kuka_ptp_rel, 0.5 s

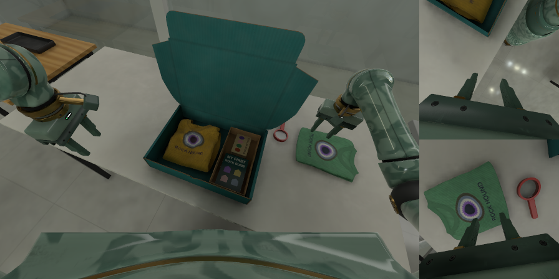R joints 34 40 -12 89 97 -140 -85, 477 -414 83, 0 -1 -100, 53 85 -1, 45. L joints 70 74 -63 130 126 -118 -1, 358 318 204, 0 0 -100, -100 10 0, 50. Torso joints 342. Base. Head 0 57. Camera 133 -1 565, 54 0 -84, 0 -100 0

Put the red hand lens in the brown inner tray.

R: PTP_REL {A1 0.05, A2 0.00, A3 -0.10, A4 0.06, A5 0.06, A6 -0.08, A7 0.17}
L: PTP_REL {A1 -0.09, A2 0.10, A3 0.05, A4 -0.06, A5 -0.07, A6 0.13, A7 -0.23}
SET_base({forward -0.4, left -55.1, turn_left 10.31})
